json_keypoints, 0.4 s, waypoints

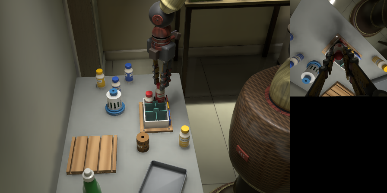R 338 -341 143, 0 -1 -100, -36 93 0, 25. Base. Camera 797 497 914, -32 -68 -66, -90 44 -2
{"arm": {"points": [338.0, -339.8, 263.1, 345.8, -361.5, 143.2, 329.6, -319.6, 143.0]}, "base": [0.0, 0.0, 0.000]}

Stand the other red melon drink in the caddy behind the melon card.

{"arm": {"points": [337.4, -339.3, 226.9, 344.2, -358.4, 107.0, 330.0, -321.5, 106.8]}, "base": [-0.1, 0.1, 0.000]}
